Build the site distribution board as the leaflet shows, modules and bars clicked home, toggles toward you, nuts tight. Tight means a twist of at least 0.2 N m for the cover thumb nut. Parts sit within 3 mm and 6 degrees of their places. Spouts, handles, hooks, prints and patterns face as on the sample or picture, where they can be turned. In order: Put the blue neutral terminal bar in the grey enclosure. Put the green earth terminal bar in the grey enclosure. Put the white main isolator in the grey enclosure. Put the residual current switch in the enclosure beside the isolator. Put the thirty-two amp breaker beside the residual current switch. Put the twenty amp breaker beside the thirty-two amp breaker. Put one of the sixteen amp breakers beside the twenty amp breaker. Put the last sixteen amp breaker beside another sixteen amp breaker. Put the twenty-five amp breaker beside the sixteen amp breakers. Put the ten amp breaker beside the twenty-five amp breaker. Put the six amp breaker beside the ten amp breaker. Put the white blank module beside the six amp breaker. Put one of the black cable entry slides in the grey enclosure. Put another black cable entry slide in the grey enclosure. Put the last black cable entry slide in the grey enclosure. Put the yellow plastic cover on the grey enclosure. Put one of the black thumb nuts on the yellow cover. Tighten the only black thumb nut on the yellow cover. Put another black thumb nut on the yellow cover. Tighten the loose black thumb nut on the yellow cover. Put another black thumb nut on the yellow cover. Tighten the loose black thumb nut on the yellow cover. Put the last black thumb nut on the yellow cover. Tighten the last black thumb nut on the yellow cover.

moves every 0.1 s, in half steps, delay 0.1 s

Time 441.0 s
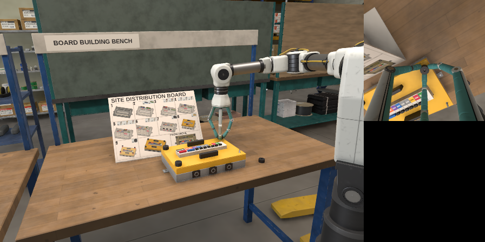C517 R546606520500600500562500422020t500484699i515508699m486508699e633524533

R500496497500654500500t500511497i481494494m518489493
R500496497500654500500t499513496i479492493m520488492
R498496496500654500500i478492491m520487491e500502500
R498496496500654500500
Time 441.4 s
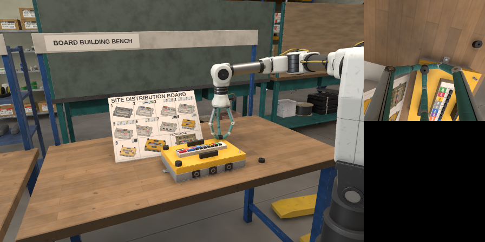C517 R546606520500600500485500401019t500485699i514508699m486508699e633525533

R498496496500650500500
R498496496500634500500
R498496496500612500500
R498496496500574500500
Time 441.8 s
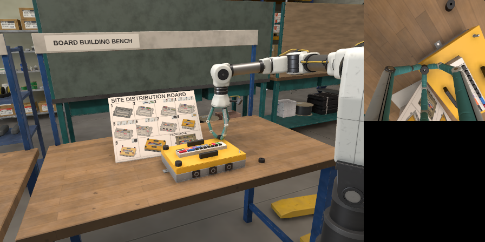C517 R546606520500600500420500440019t500484699i514508698m486508699e633525533

R498496499500542500500
Rt499514495i479493492m521489491
hold
hold
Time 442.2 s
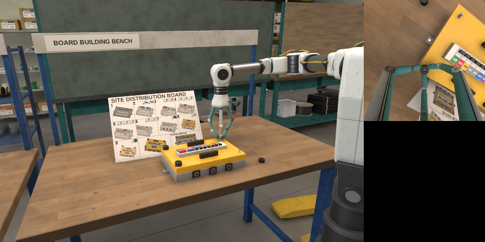C517 R546606520501600500407500462019t500484699i514508698m486508699e633526533

hold
R500498497
hold
hold
hold
R500498497500500500500
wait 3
Rt499513496i480493493m520488492
R500496497500494500500t500506498i490497497m510494497
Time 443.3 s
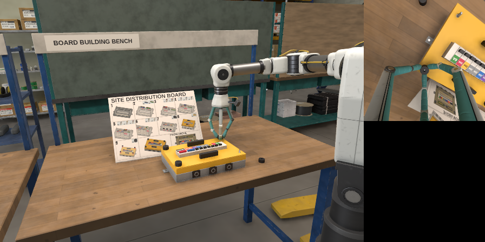C517 R546606519500600500407500463019t500484698i514508698m486508699e633526533

R498496499500484500500t500499500i500500501m500500501
R497496498500466500500i501500500m499501500
R498496499500446500500t500499500i501501500
R500498497500414500500t500499500i501501499m499501499
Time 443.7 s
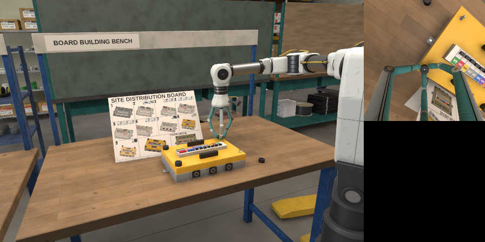C517 R546606520500600500413500450024t500482699i516509699m485509699e633526533

R500498497500384500500t500498500i502501500m498502500
R501498496502364501500i502501500
R501498496502354501500m498501500
R501498496502350501500t500499500i501501500m498501500e504494501
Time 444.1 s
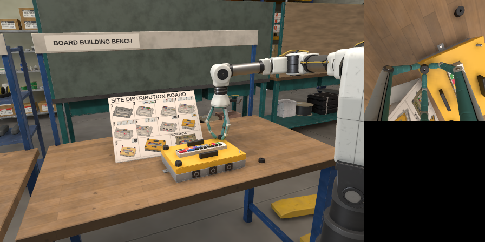C517 R546606520500600500462500407028t500480699i518510699m483510699e633526533

R500498497500348500500t500498500i501501500
R500496497500348500500
R500498497500348500500i501500500m499500500
R501496498500348500500
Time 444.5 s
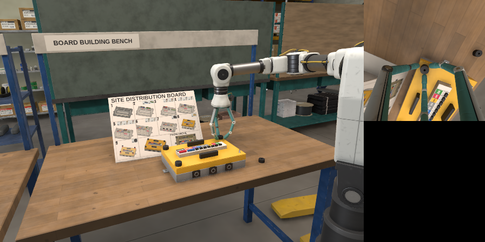C517 R546606519500600500542500409031t500478699i519511699m481511699e633525533

R501498498502348501500
R501498498502350501500e504494501
R501498496500350500500
R501496496500348500500
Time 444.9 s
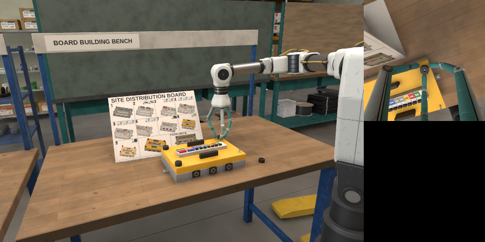C517 R546606520500600500595500468032t500478699i519511699m480511699e633525533

R500496497500348500500
R500498497500348500500
R500498497500348500500
R500498497500348500500
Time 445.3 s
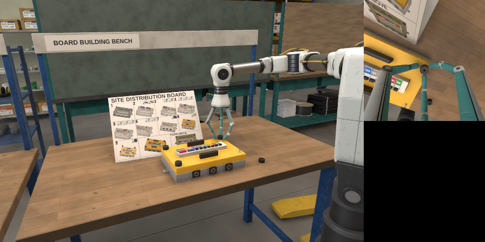C517 R546606520500600500588500547032t500478699i519511699m480511699e633525533

R500498497500348500500e504494501
R500498497500348500500
R500496497500348500500
R500496497500348500500
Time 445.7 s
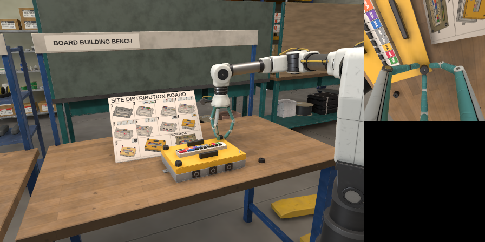C517 R546606520500600500526500597032t500478699i519511699m480511699e633524533

R501498498500348500500
R501498498500348500500
R501498496500352500500
R500498497500368500500e504494501
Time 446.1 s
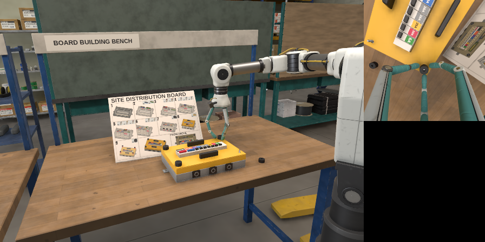C517 R546606520500600500448500585032t500478699i519511699m480511699e633524533

R500498497500386500500
R500496497500402500500
R501498496500414500500
R501496496500438500500
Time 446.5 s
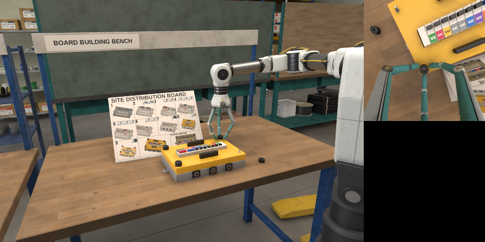C517 R546606520500600500410500543032t500478699i519511699m480511699e633523533

hold
hold
hold
R500498497
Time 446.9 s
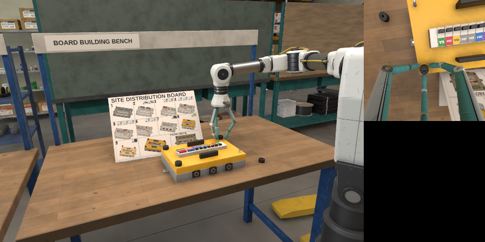C517 R546606520500600500404500528032t500478699i519511699m480511699e633523533

hold
Rt500501500i498499500m502499500
R500498497500504500500t500504500i496498500m504498500
R501498498500508500500
R501498498500514500500t500504500i496498500m504498500
R501498498500522500500t500499500i497498500m504498500
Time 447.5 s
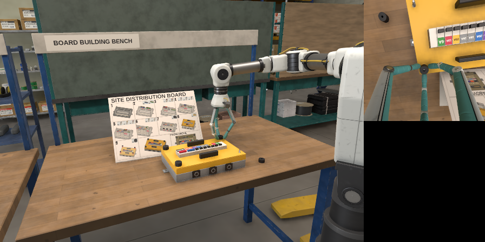C517 R546606520500600500405500531024t500481699i516509699m485509699e633523533

R500498497500540500500i501500500m504498500
R500498497500564500500t500503499i496498499m503498499
R501498496500594500500t500510498i488494496m511493496
R501498496500620500500t500515496i481490493m517489493
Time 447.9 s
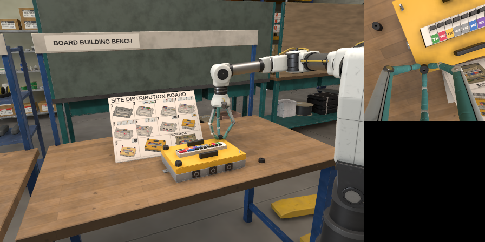C517 R546606520500600499418500557021t500482699i515507699m487509699e633524533

R501496496500636500500t500510497i485493495m513490494
R500496497500644500500m513490494e500500500
R500496497500648500500
R500496497500650500500
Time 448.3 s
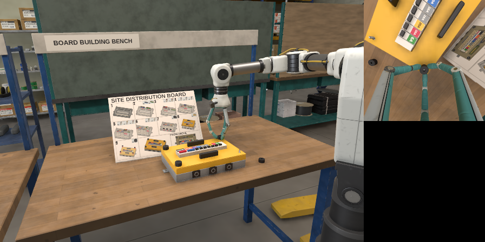C517 R546606520500600499479501598020t500483699i515507699m487509699e633524533

R501496496500650500500
R501496496500650500500
R500496497500648500500e500500500
R500496497500648500500i485494494
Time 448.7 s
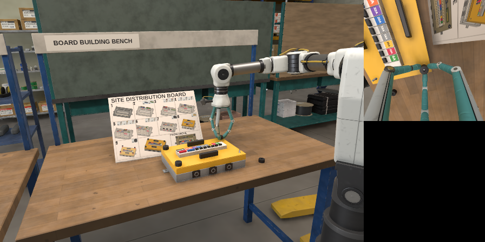C517 R546606520500600499556501583020t500483699i515507699m487509699e633525533

R500496497501648498500m513489494
R498496496501650498500
R498496496501650498500i485494495
R498496496502650501500
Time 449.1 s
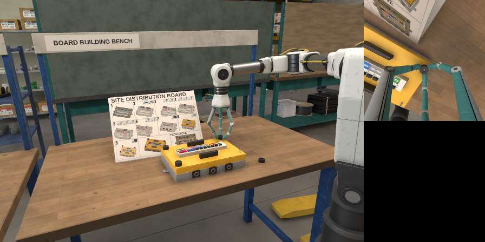C517 R546606520500600500598500518020t500484699i514508699m487509699e633525533

R498496496502650501500t500511497i483493494m516488493e507500501
R500496497502650501500t500512496i481491493m518487492
R498496496500650500500t500514495i479490491m520486491
R498496496500648500500
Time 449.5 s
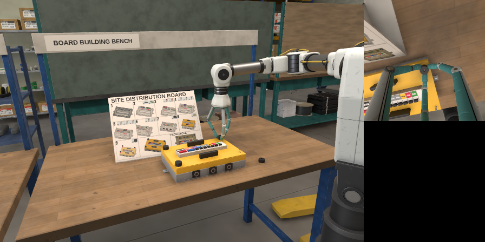C517 R546606520500600500581500441019t500484698i514508699m487509699e633525533

R498496496500648500500
R500496497500648500500t500513496e500502500
R500496497500650500500
R500496497500650500500
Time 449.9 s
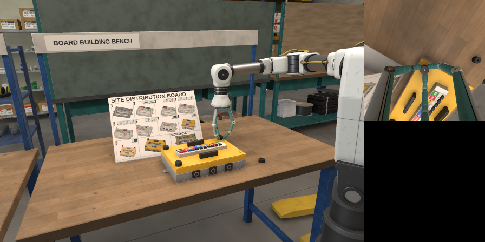C517 R546606520500600500515500401019t500484698i514508699m487510699e633525533

R500496497500650500500
R498496499500646500500
R498496499500630500500i478491491e500500500
R498496499501612498500
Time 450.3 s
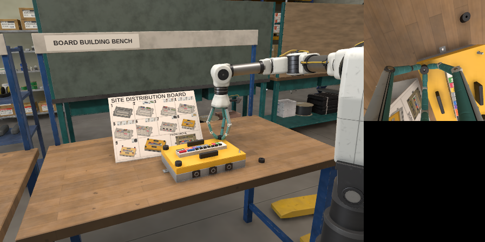C517 R546606519500600500441500419019t500484698i514508699m487509699e633526533

R498496499501598498500
R500496497500586500500
R500496497500562500500
hold
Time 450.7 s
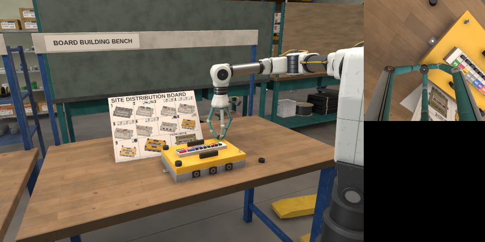C517 R546606519500600500410500456019t500484699i514508699m488509699e633526533

Rt500511496i482492493m515487493
Rt500509498i485494495m512489495
Rt500509497
R501496498
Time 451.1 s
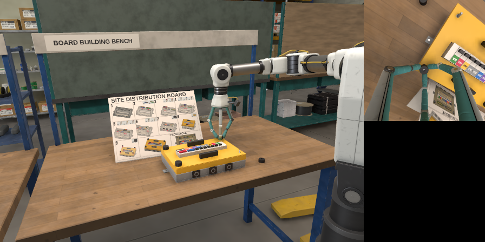C517 R546606519500600500408500462020t500483699i514508699m487509699e633526533

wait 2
R501496498502496501500t500505499i492497498m506495498
R501496498502488501500t500499500i499500500m500499500
R501496498500468500500i501500500m499500500
R500498497500446500500t500498500i501501500m499500500
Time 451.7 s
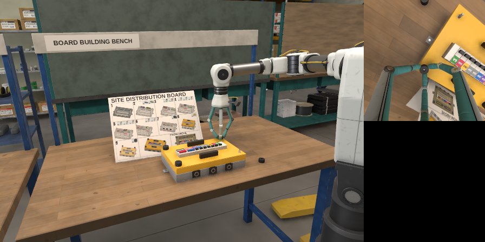C517 R546606519500600500410500456023t500482699i516509700m486510700e633526533

R500498497500414500500t500498500i501501500m498501500
R500498497500384500500t500497500i502501499
R500498497500364500500t500498500
R500498497500354500500i502501500m497501500e504494501
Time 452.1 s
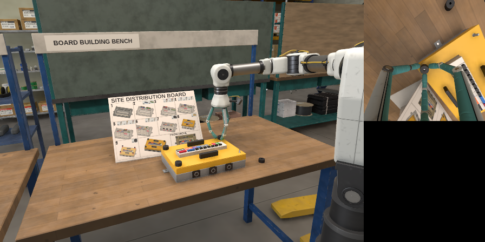C517 R546606520500600500445500417028t500479699i518511699m484510700e633526533

R501498496500350500500
R501496496502350501500t500499501i501500501
R501498496502348501500i501500500
R500498497502348501500m499500500
